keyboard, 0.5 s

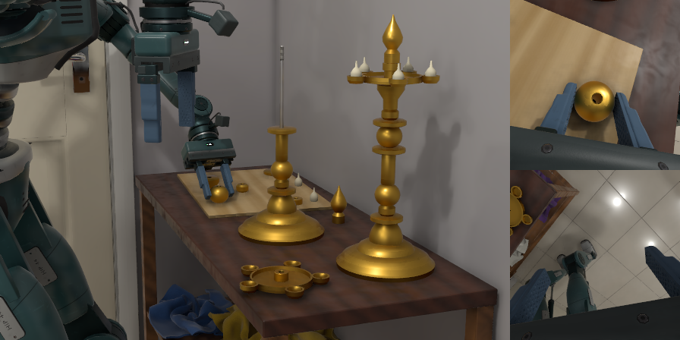R -110 179 1068, 0 100 0, -27 1 -96, 110. L -81 448 1777, 26 77 -59, -91 0 -41, 43. Base. Camera 1199, 0 22 98, 100 0 0

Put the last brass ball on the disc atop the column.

L> d7 r56 s11 q3 x10
